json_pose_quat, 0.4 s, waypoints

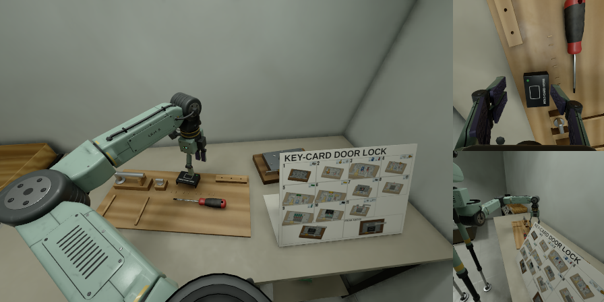R 724 59 864, 0 -1 -100, -90 43 -1, 71. Base. Camera 239 -8 1355, 74 -8 -66, -10 -99 0
{"arm": {"position": [0.724, 0.059, 0.864], "rotation": [0.001, 0.534, -0.845, 0.004], "gripper": 0.071}, "base": [0.000, 0.000, 0.000]}

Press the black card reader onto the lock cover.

{"arm": {"position": [0.722, 0.099, 0.839], "rotation": [-0.002, 0.574, -0.819, 0.001]}}
